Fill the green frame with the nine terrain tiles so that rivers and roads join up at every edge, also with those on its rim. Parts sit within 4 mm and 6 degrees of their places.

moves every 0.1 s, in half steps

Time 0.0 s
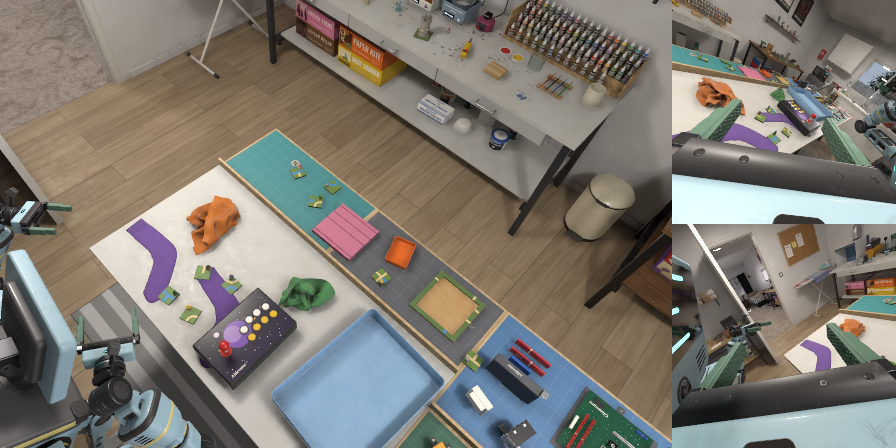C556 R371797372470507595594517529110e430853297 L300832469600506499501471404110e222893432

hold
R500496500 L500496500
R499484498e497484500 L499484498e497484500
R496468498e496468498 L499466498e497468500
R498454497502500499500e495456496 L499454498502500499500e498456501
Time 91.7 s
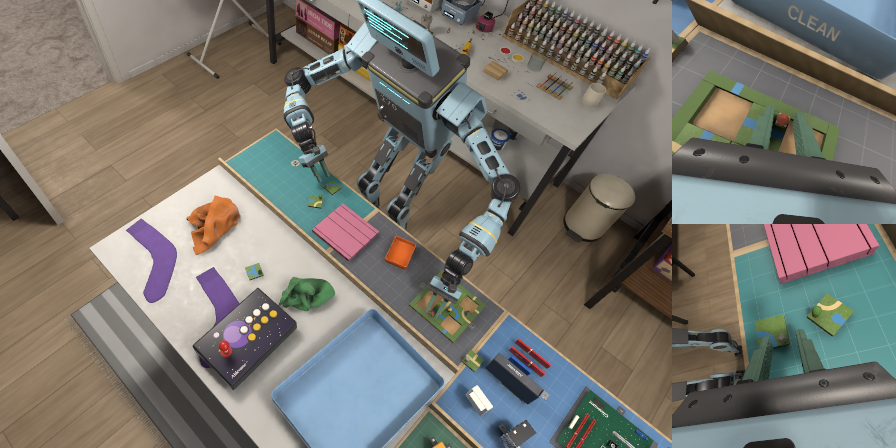C556 R511896574545576452427500431033e479856676 L612905424462569439414499552027e672833515

R521536492 L505450507
R527548490500496500500 L487434512500504500500
R519540492500498500500 L448450520502508499503
R508526494500500500467 L416468530503512498505
L409480541503514498500
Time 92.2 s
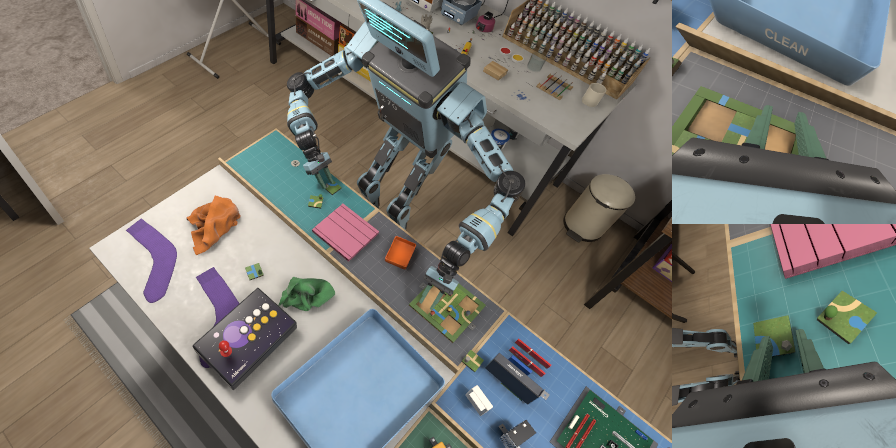C556 R516905572546575453429500430028e481860673 L602893429460570442417499556032e673830515

L416486550503514498500
L424494562503512498500e481500491
L431496572503512498500
R500500500 L435492578503512498500
L442492583503512498503
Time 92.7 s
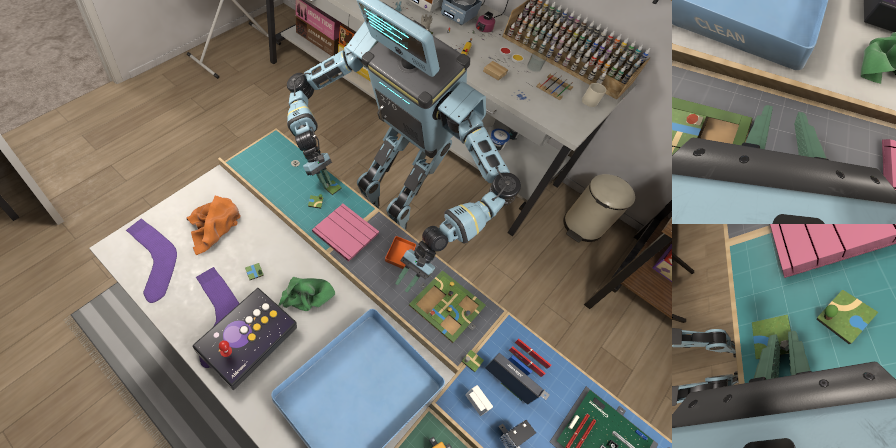C556 R516906572546576453429500430014e482860673 L584891443455573448424499565032e669830513

L448492586503510498500
L455490589503510498500
L461490589502510499500
L465490592500508497500e496496498
L466490593502508496500
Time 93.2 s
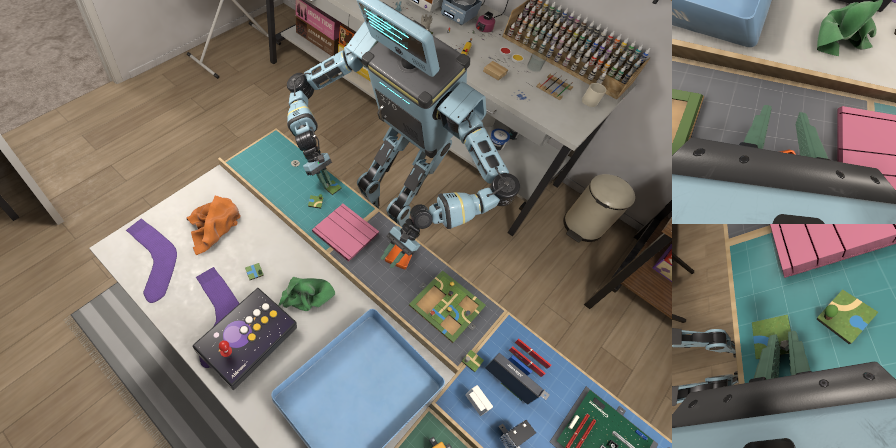C556 R516906572546576453429500430014e482860673 L570888470452575454430500572035e669830513

L473492573502508499500
L488498535
hold
hold
hold
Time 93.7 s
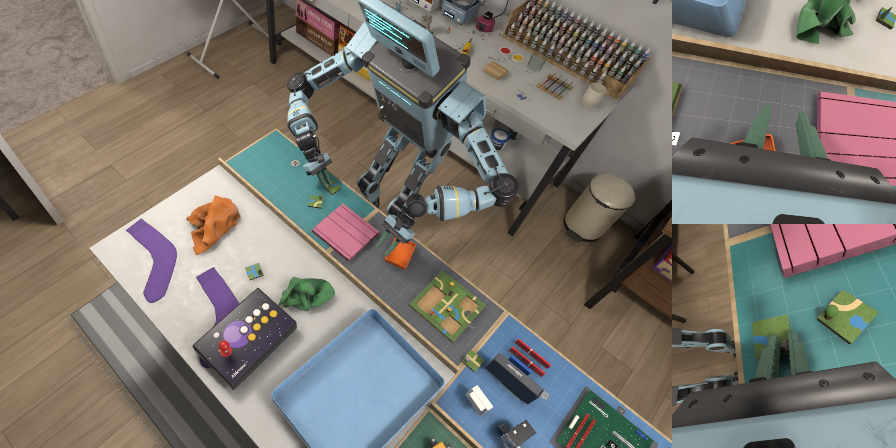C556 R516906572546576453429500430014e482860673 L566887479451576456433500574035e668831513

hold
R500484500 L471498538500514500500
R500466500 L442494573500526500500
R499444498 L429492590500534500500
R495434503500502500500e480466502 L432492588500536500500e457510489
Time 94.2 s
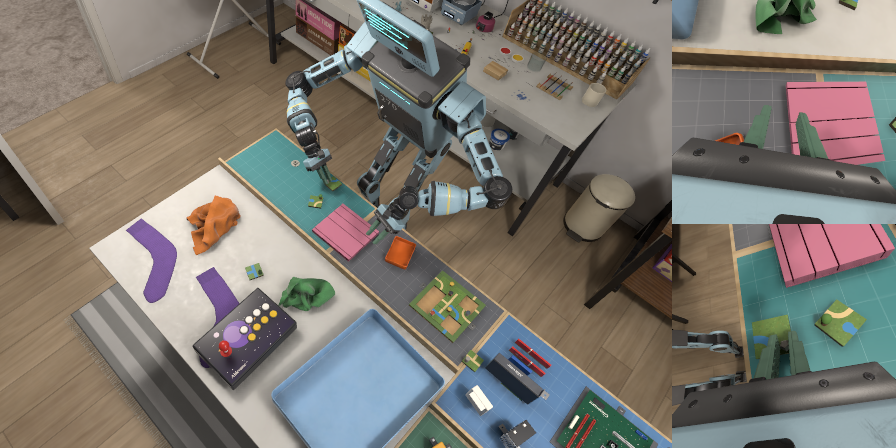C556 R516897572546575453428500430014e480858673 L555886494444576466449500586035e663833511

R472446520502516499500 L437494584500536500500e457506489
R446470538500530497500 L441498579500536500500
R433482548499536498500 L443498575500538500500
R431486552500536500500 L446500573502538499500
R432486549500538500500 L449500570501536502500
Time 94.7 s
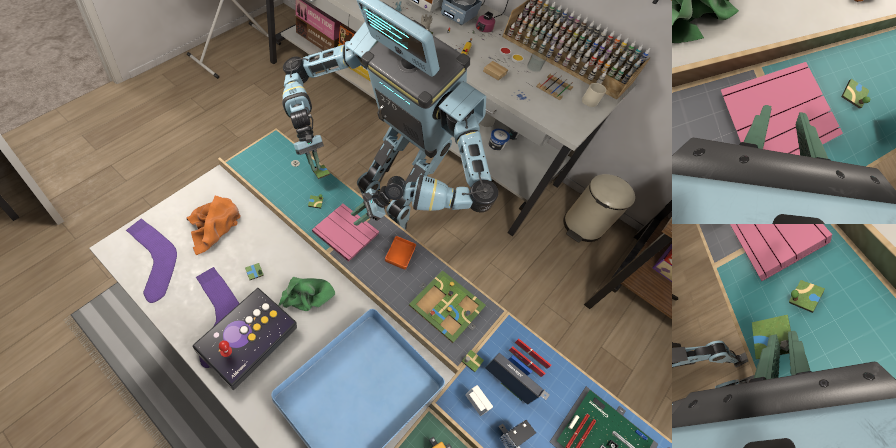C556 R501890583531576442412501453014e476851688 L539885514436576488481500598035e651836509

R432486549500538500500 L449500570501536502500e452504495
R433484550500538500500 L449500573500538500500e447502494
R436486548500534500500 L447502574500538500500e442504497
R459492529500522500500 L447512577500538500500e435510502
L442518578501536502500
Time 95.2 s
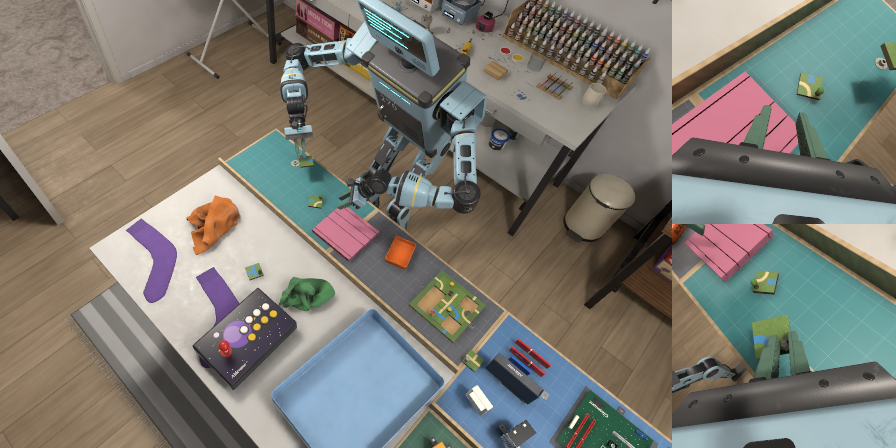C556 R487886593514575436402501479014e477845705 L524887535435576510516500599035e635837508

L442532581502534499500
R500500500 L443538582500532500500
L451538572500526500500
L460534558501520502500e444518518
L477520533501512502500
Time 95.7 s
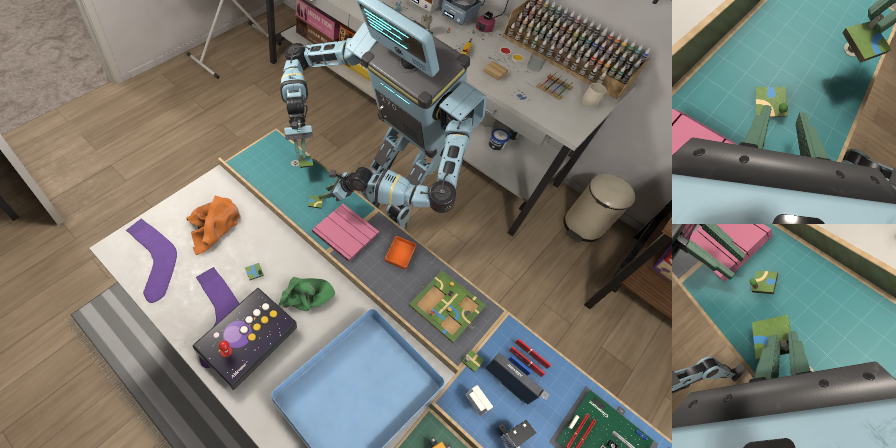C556 R487887593514576436402501479014e477845705 L511896553440575526539499592035e617844513

hold
hold
L502500499
L497504500
L487522502
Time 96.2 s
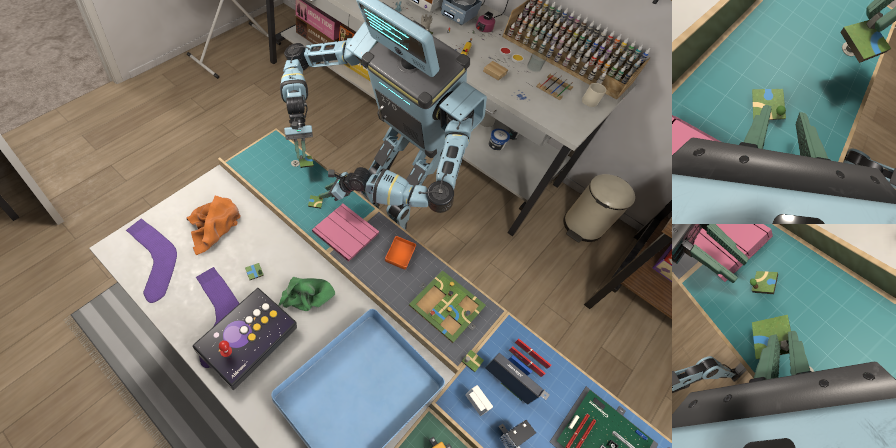C556 R487887593514576436402500479014e477845705 L510897553440575526540500592035e615844513

L477538506499498498500
L479540508
L483530504
L491524504
L494518502
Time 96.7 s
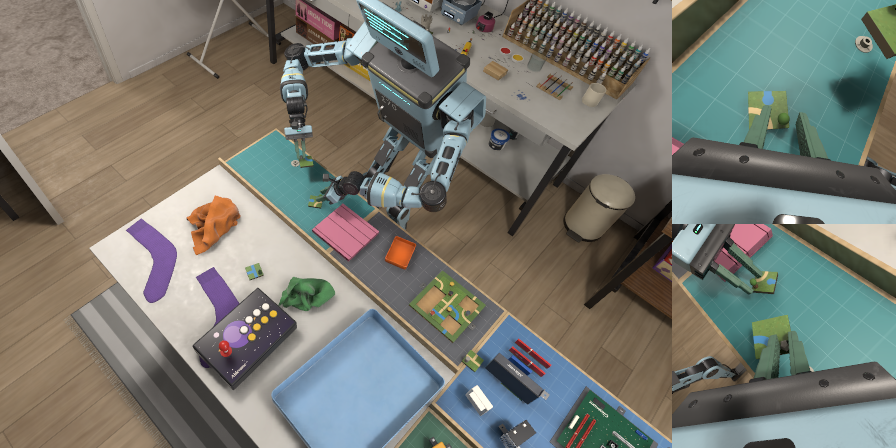C556 R487887593514576436402500479014e477845705 L506906555440576526539500592035e610849517

L496510501
hold
hold
L502500499498500501465
hold
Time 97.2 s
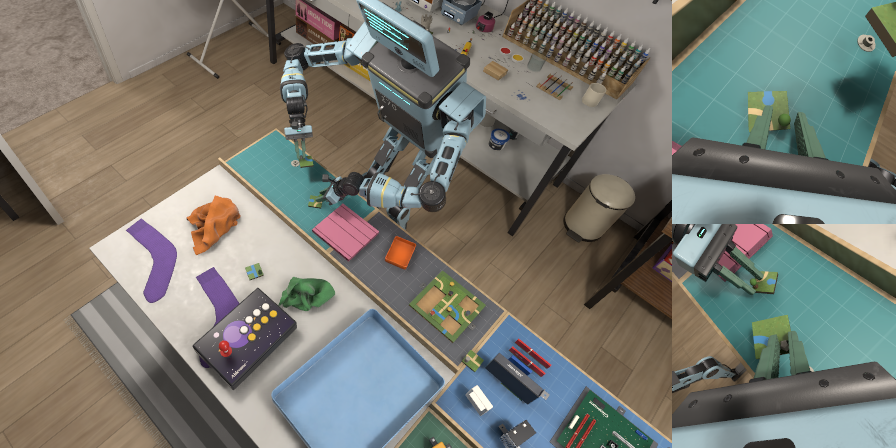C556 R487887593514576436402500479014e477845705 L506907555440576525539501592024e610850517

L500500500
hold
hold
hold
L500484500
L500466500
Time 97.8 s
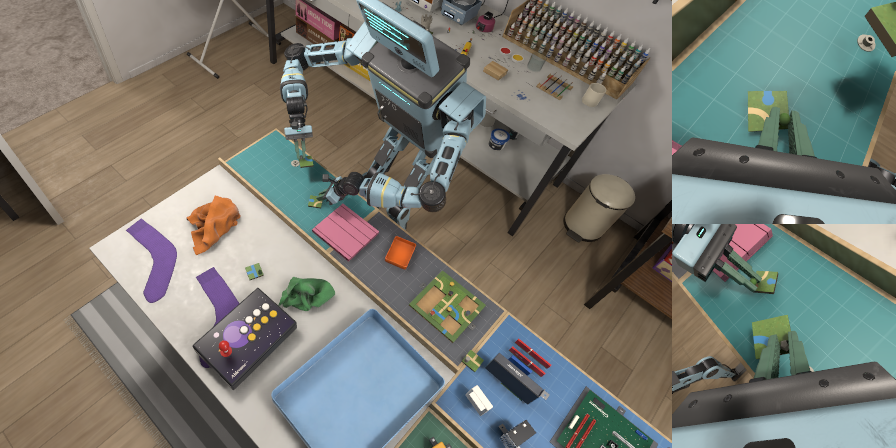C556 R487887593514576436402500479014e477845705 L505906555440576525539500592014e610849517

L500444500
L504434495
L519444472502496499500e525464480
L536466447502494499500e547470476
L545478436501492502500e560478477
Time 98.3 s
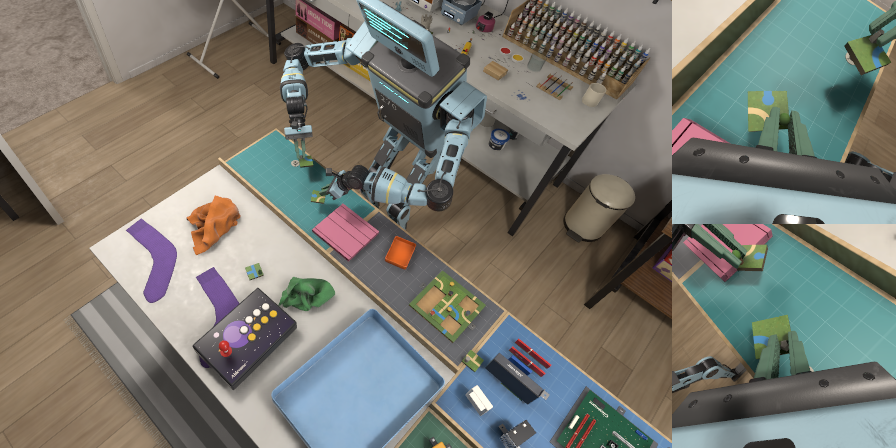C556 R486886593514576436402500479014e477845705 L509892549439576524537500593014e615842513

L547480435501492502500
L544478434500492500500
L541480441502494499500
L525488463500496500500
L510496486500498500500
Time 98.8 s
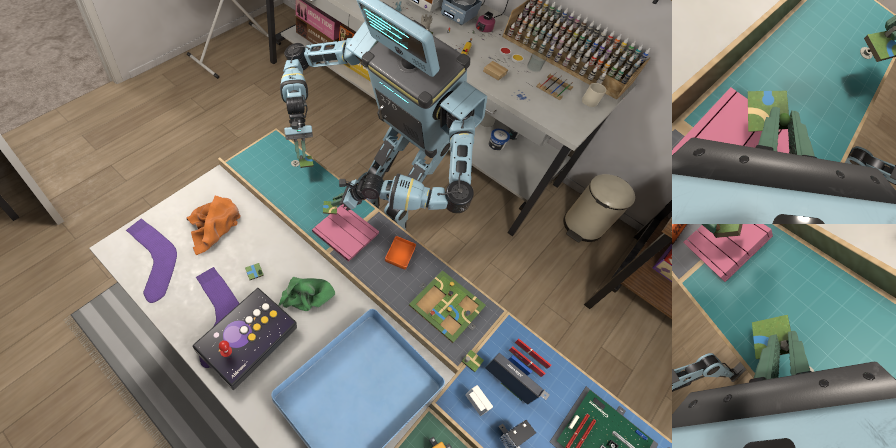C556 R487887593514576436402500479014e477845705 L520887534437575521531500595014e630838509

hold
hold
hold
B502503504
B506507510
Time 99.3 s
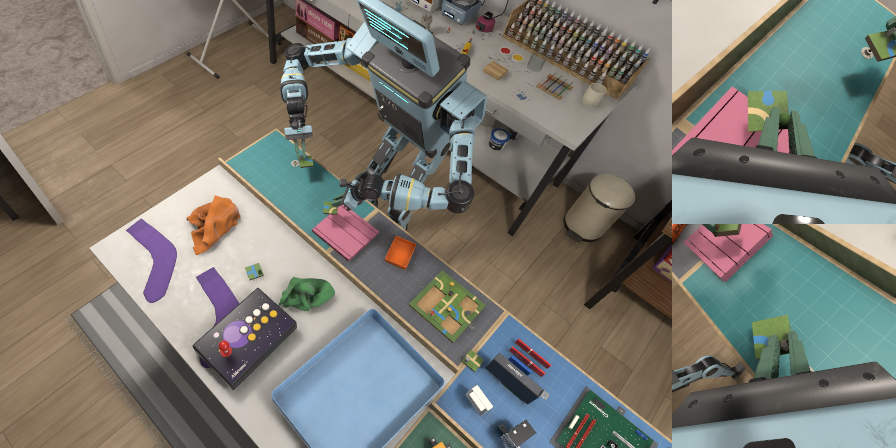C556 R487887593514576436402500479014e477845704 L520887534437575520530499595014e630838508

B510512518
B514518525
B517523531
B521527536
B523530542
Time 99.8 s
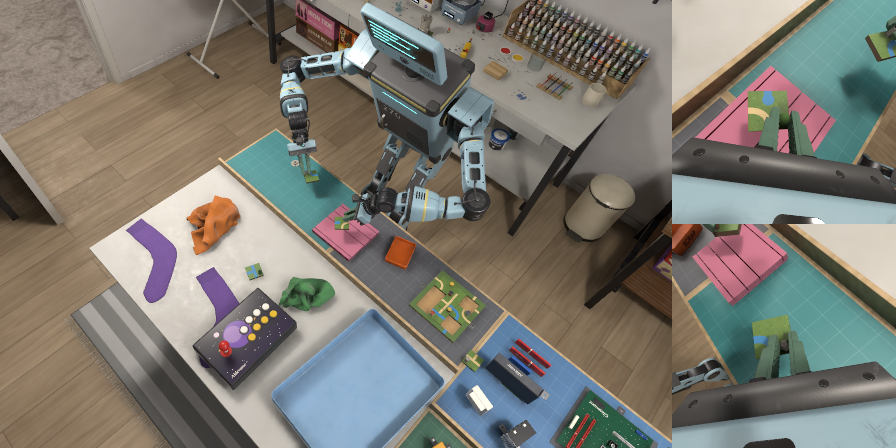C556 R494887569521576438405500469014e473845678 L533887513436575514521500598014e645838499

B525533547
B527536549
B528538552
B528539553
B529539553
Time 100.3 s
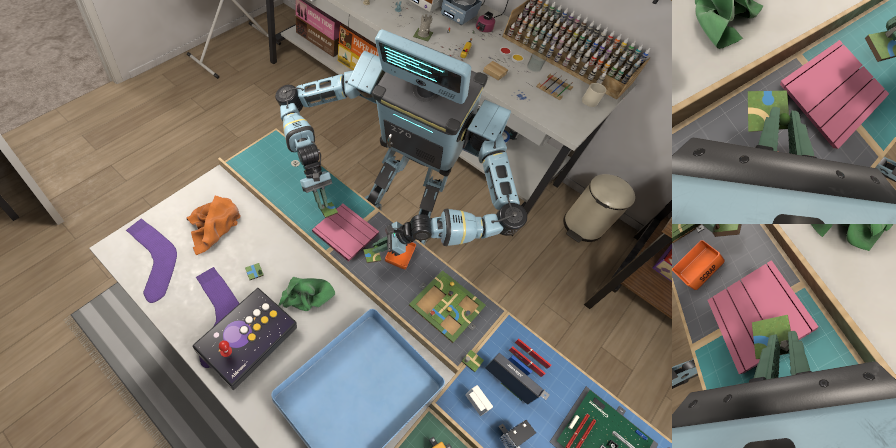C556 R514887525532576443412501452014e473845629 L563887477434575502502499600014e675838485

B529538553
B527536551
B526534548
B524532544
B522529540
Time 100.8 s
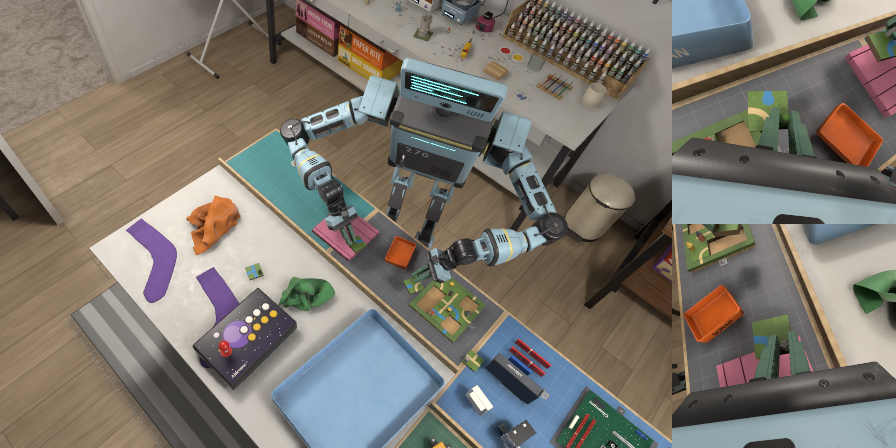C556 R538887489541576449422501438014e481845581 L595887451435575491485499599014e707838477

B519525535
B516520529
B512516522
B508511515
B504505507
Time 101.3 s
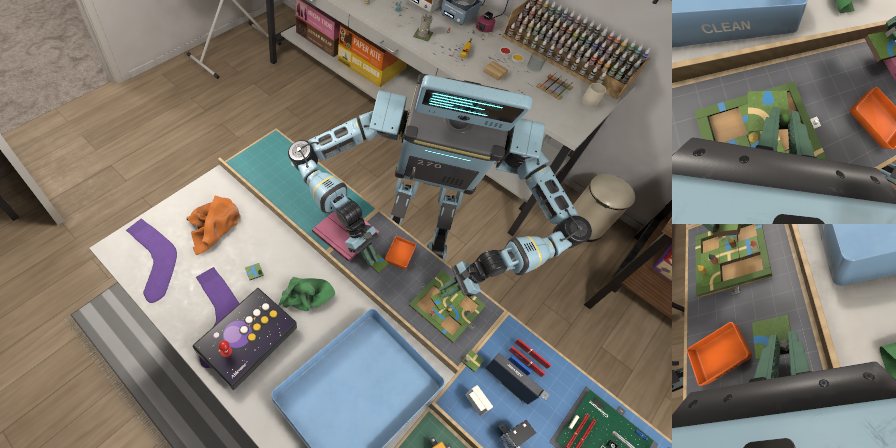C556 R558887468546576454429501429014e489845556 L618887437436575483474499597014e724838475

hold
hold
hold
hold
R505496494500502500500 L505500494500498500500
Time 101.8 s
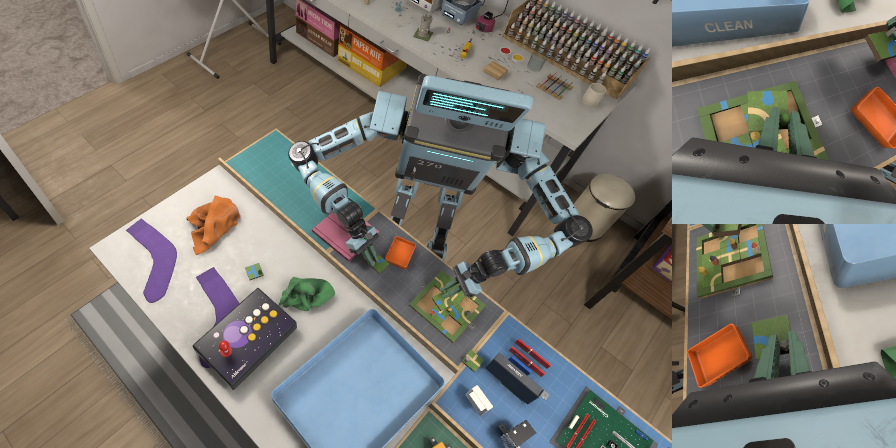C556 R559887467547576454430500429014e490845556 L619887436437575483473500596014e724838475

R525474470501514502500 L524500461500490500500
R547450442500528503500 L545500426500482500500
R558442429501536504500 L560502408500478500500
R557448432501538504500 L561502407500476500500
R551458441501540504500 L560502408500474500500
